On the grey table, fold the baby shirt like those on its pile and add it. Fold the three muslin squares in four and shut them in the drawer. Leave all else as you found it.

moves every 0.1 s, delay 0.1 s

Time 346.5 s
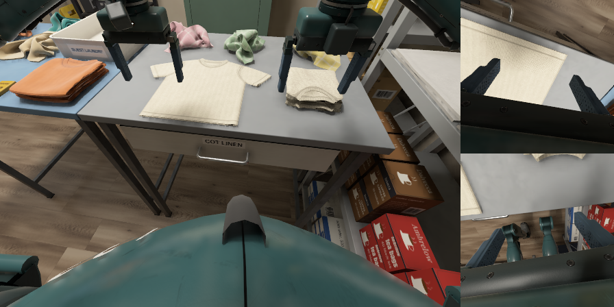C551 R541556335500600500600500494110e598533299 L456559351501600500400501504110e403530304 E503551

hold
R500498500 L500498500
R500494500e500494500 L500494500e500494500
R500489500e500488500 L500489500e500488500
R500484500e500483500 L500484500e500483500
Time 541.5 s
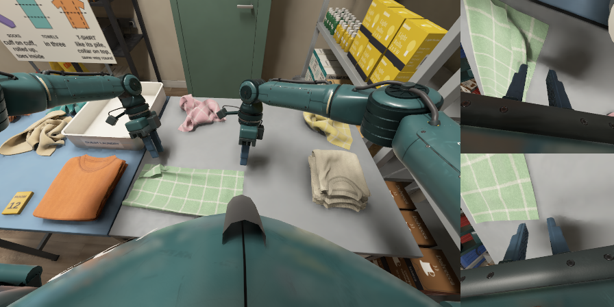C551 R513620342491595471513530595035e571547309 L440620349521592468503533594035e402539304 E503551

R517478505512509497500 L505478505512496507500
R518481500509511496500 L505479502511496507500
R519482495506514496500 L506480501509496507503
R521483491505516496500 L507481500508496507500
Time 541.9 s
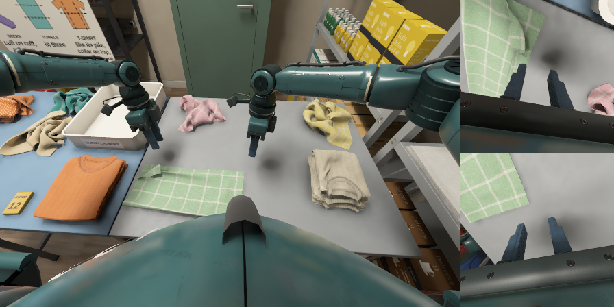C551 R521611343493599487530515594035e583538307 L443611351513598484494517598038e398529301 E503551

R523483488506517495504 L509480500508497507500e497489496
R523484486505516495500 L509480499507497506500
R522486485504515496500e522481487 L508482500507497505500
R519489487504513497500 L507485500506498505500
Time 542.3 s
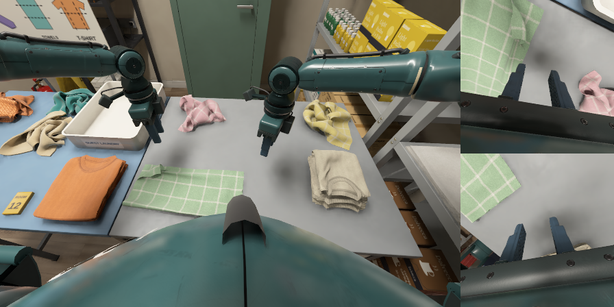C551 R529605338497600496550505586039e594530302 L446604351505600494489506599038e397523300 E503551

R515491490503510497500 L505489499504499504505
R508495494502506498500 L503494500502499502500
R502498498500502499504
R500500500 L500500500500500500497
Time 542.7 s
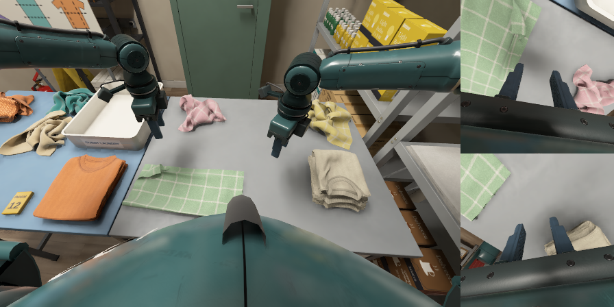C551 R534602334500600500561500579039e598527299 L448599351500600500487500599043e398521300 E503551

hold
hold
R500500500500500500504
R500500500500500500497
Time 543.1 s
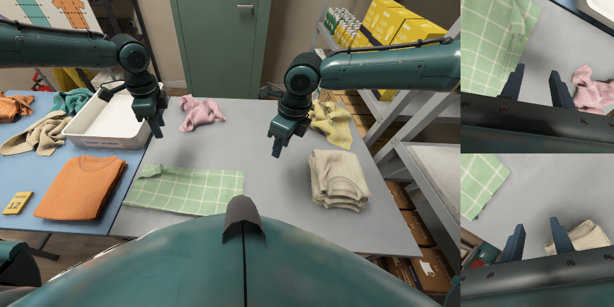C551 R534602334500600500561500579043e598527299 L448599351500600500487500599040e398521299 E503551

hold
hold
L499504497
L498509494501500499500
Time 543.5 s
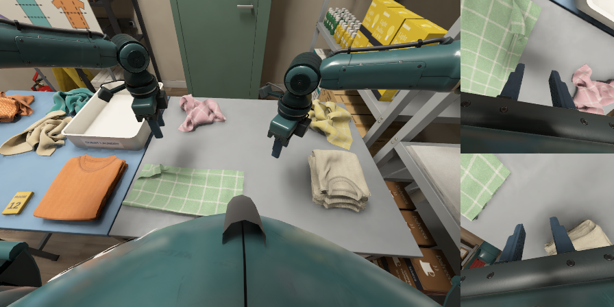C551 R534602334500600500561500579040e598527299 L448600350500600500487500599040e398521299 E503551

L496512492
L495514491501501499500
L496516490501501498500
L495517489502501498500
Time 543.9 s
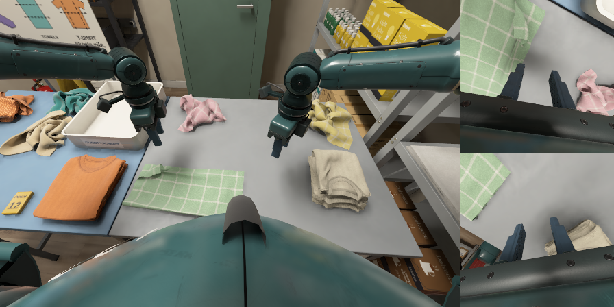C551 R534602334500600500561500579040e598527299 L446606346502600502488499599040e394524297 E503551

L494517488502501498500e486514491
L495518487502501498504
L495519488502500498500
L494518488501500498497
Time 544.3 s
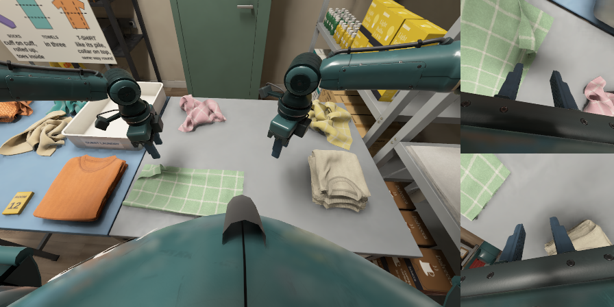C551 R535602334500600500561500579040e598527299 L444614341505600505488496599044e389529293 E503551

L494517489501501498500
L495517489502501498500
L496515490
L496514490501501499503
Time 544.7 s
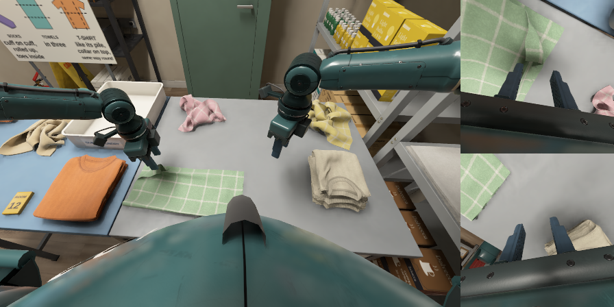C551 R535602334500600500561500579040e598527299 L441621336507599507489494599044e385532290 E503551

L497511493501501499500
L497509494501500499500
L498505496501500499495
hold
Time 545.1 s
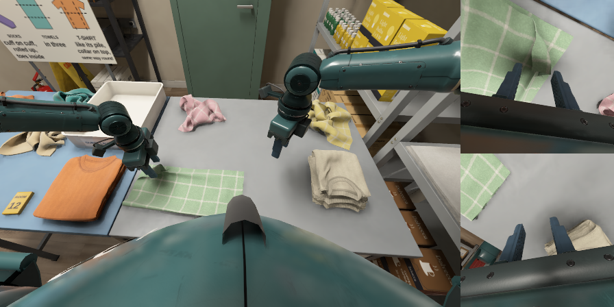C551 R535602334500600500561500579040e598527299 L440625334509599508490493599045e384534288 E503551

hold
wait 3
L500503499
L500506498500500500497
L500508497500500500507e501508501
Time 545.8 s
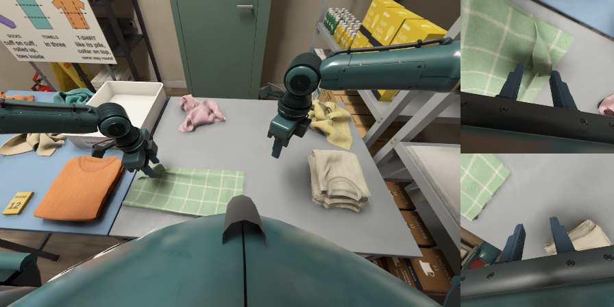C551 R534602334500600500561500579040e598527299 L440626333509599508490492599042e383535288 E503551

L500509497e500510500
L500510497e500509500
L500509497500500500497
L500508497
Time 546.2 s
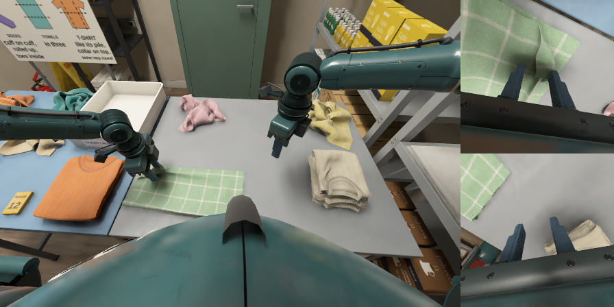C551 R535601334500600500561500579040e598527299 L440629332509599508490493599039e383538288 E503551

L500507497
hold
hold
hold
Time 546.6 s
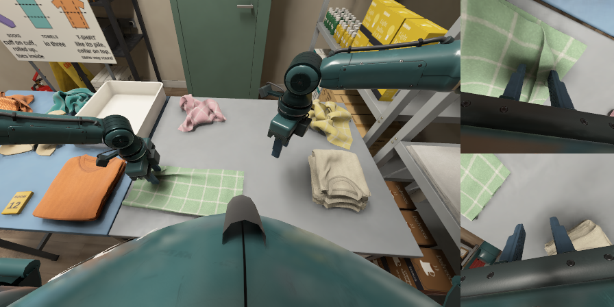C551 R535601334500600500561500579040e598527299 L440631331509599508490492599036e383538288 E503551

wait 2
L500500501500500500494
L500500502500500500488
hold
L500501501500500500494
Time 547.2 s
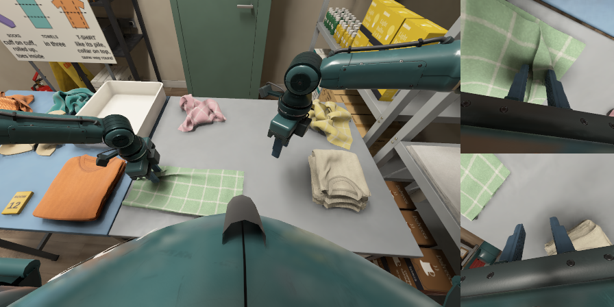C551 R535601334500600500561500579040e598527299 L440631332509599509490492599024e384538289 E503551

L500501501
L500500502500500500493
hold
L500500501499500500497
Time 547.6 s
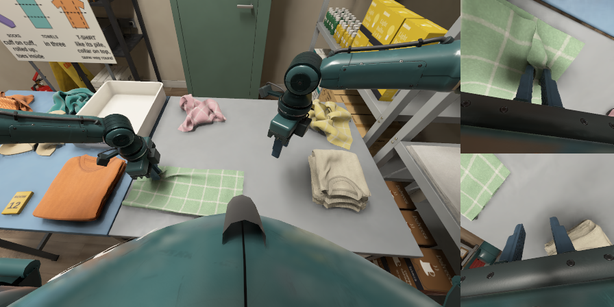C551 R535601334500600500561500579040e598527299 L440631332509599509490492599011e384539289 E503551

L500501502
L500501502500500500495
hold
L499500501
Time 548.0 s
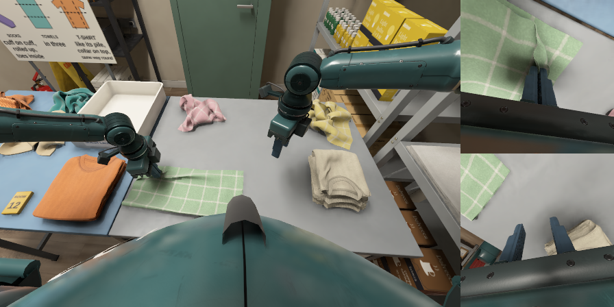C551 R534601334500600500561500579040e598527299 L440632333509599508490493599002e384539289 E503551

hold
hold
hold
L499497501499496499500
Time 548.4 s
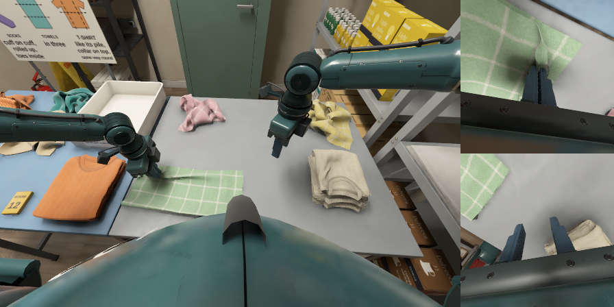C551 R534601334500600500561500579040e598527299 L440631333509599508490493599002e384539289 E503551

L498494502498493499500
L497491503497491499500
L497489503497489499500
L497489503496487498500
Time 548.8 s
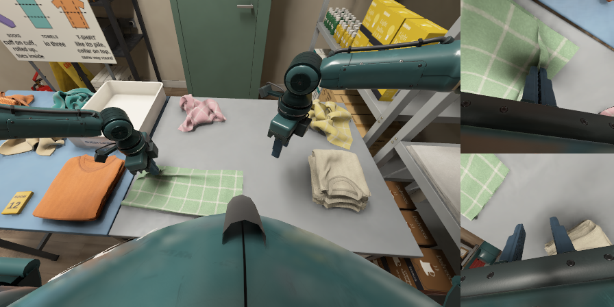C551 R534601334500600500561500579040e598527299 L439628334510599506477497597002e383538288 E503551

L496489503496487498500
L496489504496486498500
L496490504496486498500
L495493503495486498500
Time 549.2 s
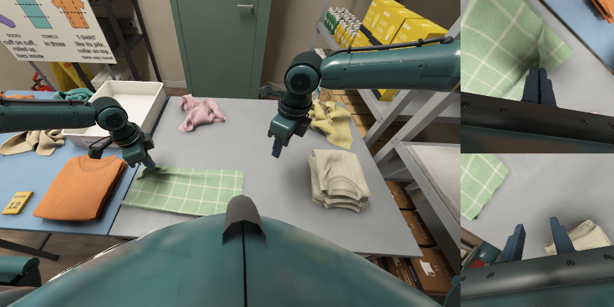C551 R534601334500600500561500579040e598527299 L437623336513599501456505589002e382537287 E503551

L495496503495486498500e501496501
L495498504495485498500
L496500504495485498500
L495502503494484498500
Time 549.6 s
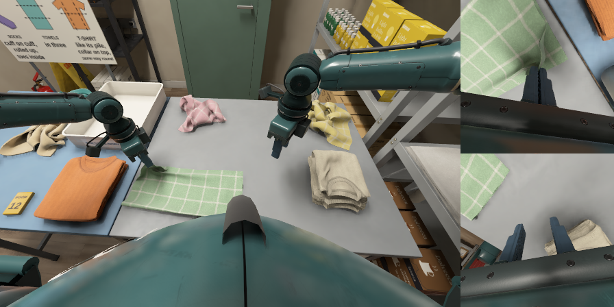C551 R535602334500600500561500579040e598527299 L435623337516599497439512579002e382537287 E503551

L494501504494484497500
L494501505494484497500
L493503504494483498500
L494504504494483498500
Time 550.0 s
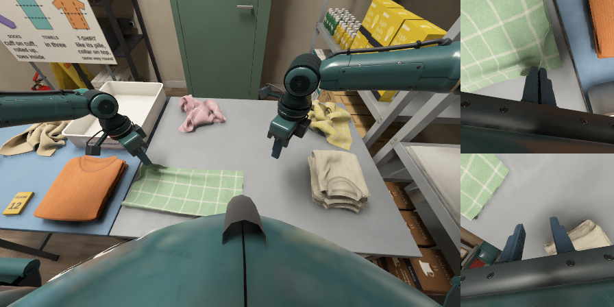C551 R534602334500600500561500579040e598527299 L432624339521597492421522557002e382538287 E503551

L494503504495484497500
L495503504495485497500
L495504503495485498500
L496505502494486498500
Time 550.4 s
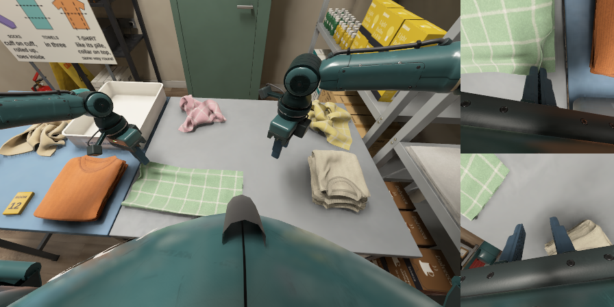C551 R535602334500600500561500579040e598527299 L430625341527596491412528539002e382540287 E503551

L497505502495487497500e501500502
L497507502495487497500e501502501
R500500500 L497508502495487498500
L497509501495488498500
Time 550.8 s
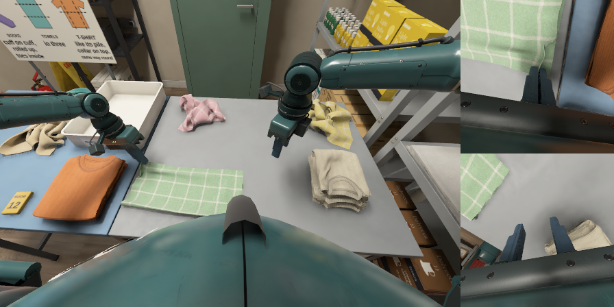C551 R534601334500600500561500579040e598527299 L429627341532594489408534518002e383541287 E503551

L498509501495489498500
L498508502496491498500
L499506501497493499500
L499503501499495499500
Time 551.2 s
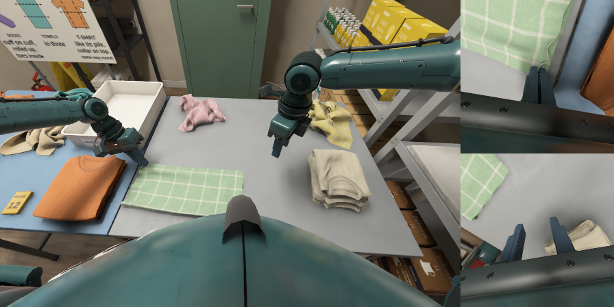C551 R535601334500600500561500579040e598527299 L428631342537592488407537503002e383543288 E503551

hold
L499500500500500500500
hold
L500500500500500500514
L500500500500500500505
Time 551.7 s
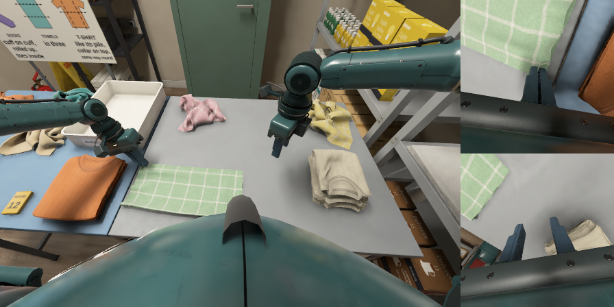C551 R534601334500600500561500579040e598527299 L428631342537592488407538502002e383543288 E503551

L500500500500500500505
hold
L500500500500500500503
hold
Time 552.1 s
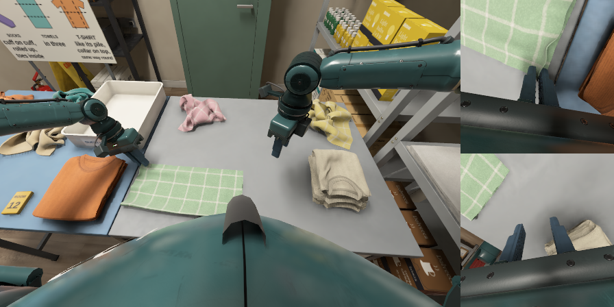C551 R534601334500600500561500579040e598527299 L428631342537592488407538502009e383543288 E503551

L500500500500500500504
hold
hold
L500499500
L499499500
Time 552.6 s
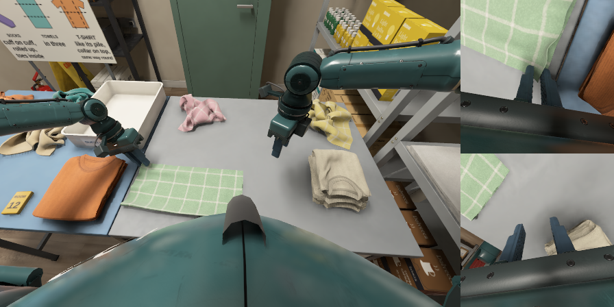C551 R534601334500600500561500579040e598527299 L428631342537592488407538502013e383543288 E503551

L497499500500500501500
L495498501500500501503
L493497501500500501500
L492497502501500502500
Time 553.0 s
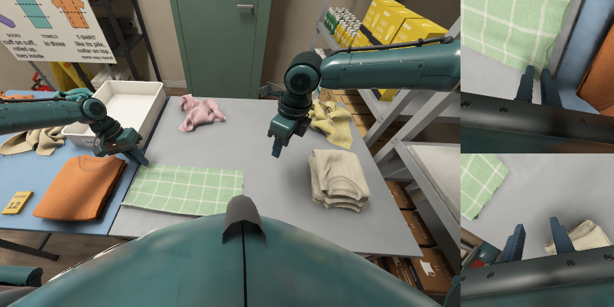C551 R534601334500600500561500579040e598527299 L426630342536592488407537502016e383543287 E503551

L492497502501500503500
L493496502501500503500
L494496501501500503500
L496496501501500503505
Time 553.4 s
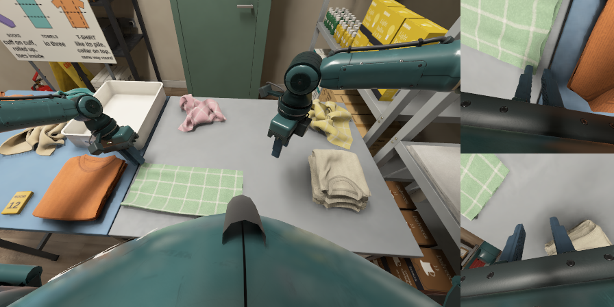C551 R534601334500600500561500579040e598527299 L423628343532594490405532503016e382541286 E503551

L498494501501501502500
L499493501501503502503
L500491501502504502500
L501489501503504503503e498491499
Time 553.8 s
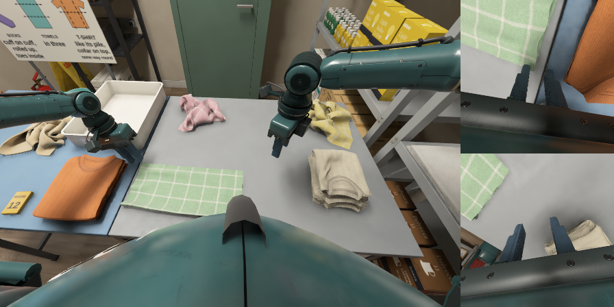C551 R534601334500600500561500579040e598527299 L422626343529595491405529506024e381540286 E503551

L500487501503504503500e499489498
L500487500503505503500
L500486500503506503500
L501485501504506504505
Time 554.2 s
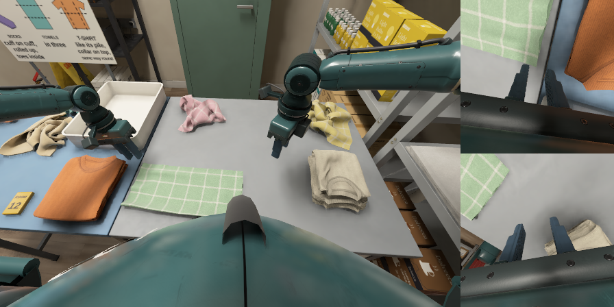C551 R535602334500600500561500579040e598527299 L422621343524597493404525514027e381536285 E503551

L501485501504507504500
L501486501504507504503
L501487501504507504500
L501487501504507505500
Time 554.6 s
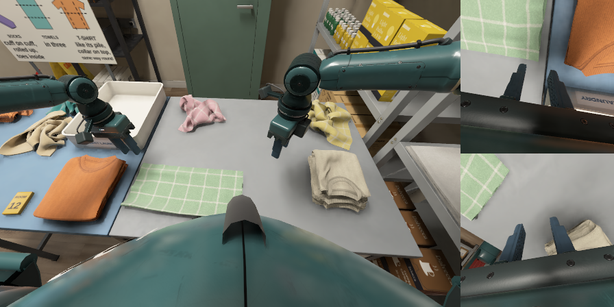C551 R534602334500600500561500579040e598527299 L422615344518598497405518525035e380534283 E503551

L502488501503510504500
L505488502502512503500
L508489503501515503500
L511489504501516503503
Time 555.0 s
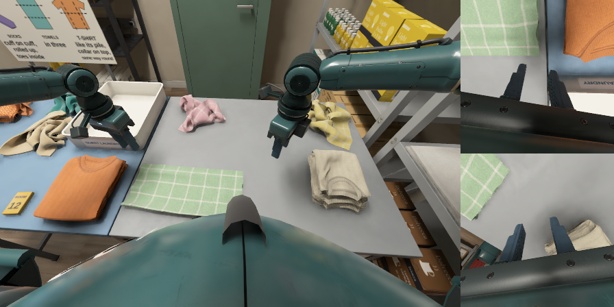C551 R534602334500600500561500579040e598527299 L424609345511599499410510543035e381532284 E503551

L513489504501518503500e509491510
L515488504501519503500
L516489504501519503500
L516490504501518504500
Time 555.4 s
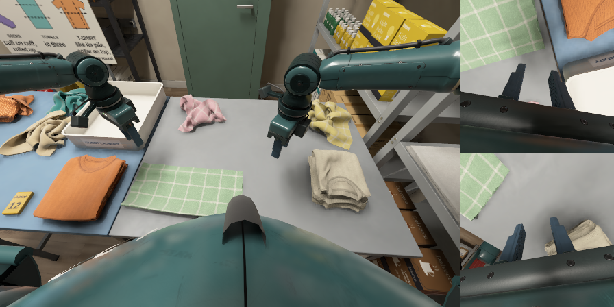C551 R534602334500600500561500579040e598527299 L431604347506600498425506566038e385528289 E503551

L515491504502517503500
L514492504502516503500
L511493503501513502505
L509494502500510502500
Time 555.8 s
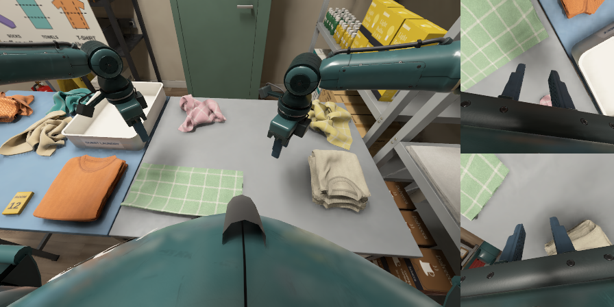C551 R534602334500600500561500579040e598527299 L436601348501600500441501580038e389527293 E503551

hold
L501499501500502500497
hold
hold
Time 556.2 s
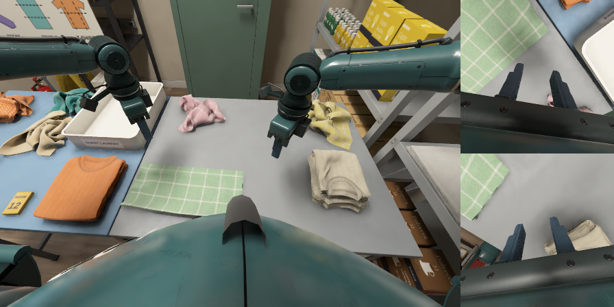C551 R534602334500600500561500579040e598527299 L438599349500600499447501585040e390526294 E503551

hold
hold
B500502500
B500508500
B500517500
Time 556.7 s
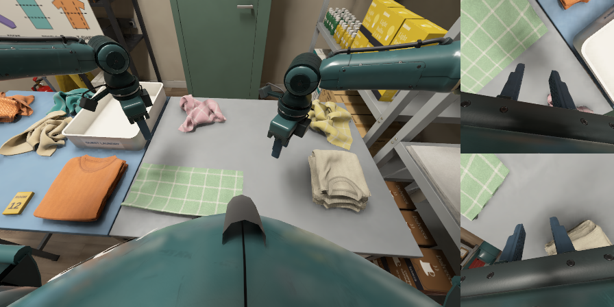C551 R534602334500600500561500579040e597527299 L437599349500600499446501584040e389526294 E503551

L499501500 B500525500
B500529500
B500529500
B500527500
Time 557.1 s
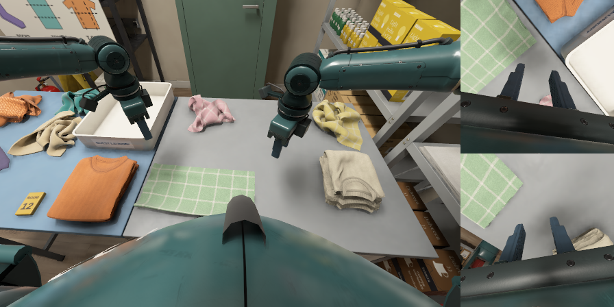C551 R535602334500600500561500579040e598527299 L438599349500600499446501584040e390526294 E503551

B500522500
B500514500
hold
hold
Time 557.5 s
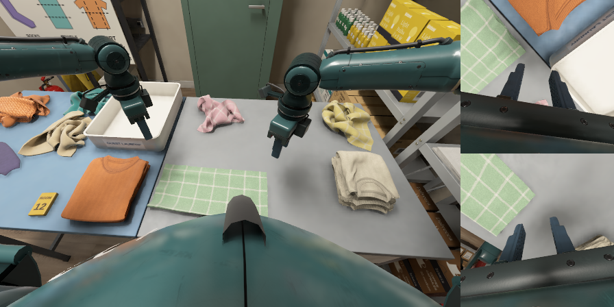C551 R535602334500600500561500579040e598527299 L438600349501600499446501584040e390526294 E503551

hold
hold
hold
hold
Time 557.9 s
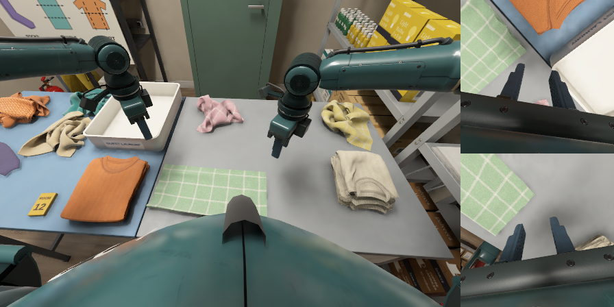C551 R535602334500600500561500579040e598527299 L438599349500600499446501584040e390526294 E503551

hold
R500501497500502500500 L506501499500504500500
R499502493501504500500 L511501498500508500500
R499502490501505501500 L515502497499511499500
R499502489501506501500 L517502497499513499500
